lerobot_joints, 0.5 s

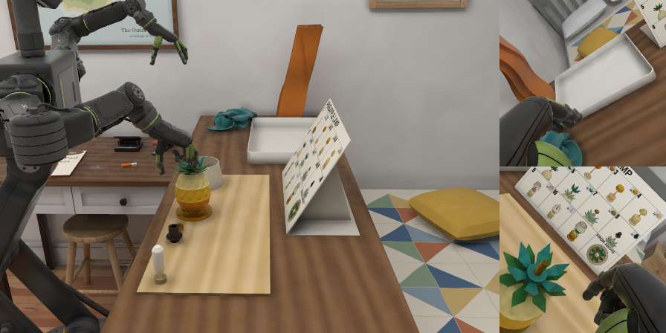R joints 89 70 -88 139 -124 72 -112, 398 -181 182, 2 3 -100, 99 13 2, 48, tips 15 4 124, 15 90 125, 6 44 75, -10 40 66, -22 39 59. L joints 44 110 -19 115 103 -72 18, 355 467 344, 0 0 -100, -100 0 0, 96, tips 15 12 123, 21 -106 124, 4 -106 125, -13 -107 122, -28 -104 102. Torso joints 465. Base. Camera 458 -1341 650, 10 92 -38, 99 -11 -1
{"right_j1.pos": 88.6, "right_j2.pos": 69.9, "right_j3.pos": -87.6, "right_j4.pos": 138.9, "right_j5.pos": -123.5, "right_j6.pos": 71.6, "right_j7.pos": -112.0, "right_grip.pos": 50, "right_thumb_x.pos": 14.9, "right_thumb_y.pos": 3.9, "right_thumb_z.pos": 124.4, "right_index_x.pos": 14.9, "right_index_y.pos": 89.5, "right_index_z.pos": 125.4, "right_middle_x.pos": 6.5, "right_middle_y.pos": 43.7, "right_middle_z.pos": 74.5, "right_ring_x.pos": -9.7, "right_ring_y.pos": 40.1, "right_ring_z.pos": 66.0, "right_little_x.pos": -21.6, "right_little_y.pos": 38.6, "right_little_z.pos": 59.5, "left_j1.pos": 44.4, "left_j2.pos": 110.4, "left_j3.pos": -18.7, "left_j4.pos": 115.3, "left_j5.pos": 103.3, "left_j6.pos": -72.4, "left_j7.pos": 17.9, "left_grip.pos": 100, "left_thumb_x.pos": 15.0, "left_thumb_y.pos": 12.0, "left_thumb_z.pos": 123.1, "left_index_x.pos": 21.1, "left_index_y.pos": -105.7, "left_index_z.pos": 124.2, "left_middle_x.pos": 4.0, "left_middle_y.pos": -106.2, "left_middle_z.pos": 125.3, "left_ring_x.pos": -12.6, "left_ring_y.pos": -106.9, "left_ring_z.pos": 121.5, "left_little_x.pos": -28.2, "left_little_y.pos": -104.4, "left_little_z.pos": 102.2, "t1.pos": 464.9, "forward.pos": 0.0, "left.pos": 0.0, "turn_left.pos": 0.0}

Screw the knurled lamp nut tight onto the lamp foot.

{"right_j1.pos": 88.6, "right_j2.pos": 69.9, "right_j3.pos": -87.6, "right_j4.pos": 138.8, "right_j5.pos": -123.5, "right_j6.pos": 71.5, "right_j7.pos": -112.0, "right_grip.pos": 100, "right_thumb_x.pos": 14.8, "right_thumb_y.pos": -12.7, "right_thumb_z.pos": 123.5, "right_index_x.pos": 24.2, "right_index_y.pos": 106.0, "right_index_z.pos": 124.5, "right_middle_x.pos": 6.6, "right_middle_y.pos": 98.0, "right_middle_z.pos": 126.4, "right_ring_x.pos": -9.8, "right_ring_y.pos": 40.2, "right_ring_z.pos": 65.4, "right_little_x.pos": -21.4, "right_little_y.pos": 38.6, "right_little_z.pos": 59.5, "left_j1.pos": 44.4, "left_j2.pos": 110.4, "left_j3.pos": -18.7, "left_j4.pos": 115.2, "left_j5.pos": 103.3, "left_j6.pos": -72.4, "left_j7.pos": 17.9, "left_grip.pos": 100, "left_thumb_x.pos": 15.0, "left_thumb_y.pos": 11.9, "left_thumb_z.pos": 123.1, "left_index_x.pos": 21.1, "left_index_y.pos": -105.6, "left_index_z.pos": 124.2, "left_middle_x.pos": 4.0, "left_middle_y.pos": -106.2, "left_middle_z.pos": 125.3, "left_ring_x.pos": -12.6, "left_ring_y.pos": -106.9, "left_ring_z.pos": 121.5, "left_little_x.pos": -28.2, "left_little_y.pos": -104.3, "left_little_z.pos": 102.2, "t1.pos": 464.9, "forward.pos": 0.1, "left.pos": 0.0, "turn_left.pos": 0.0}
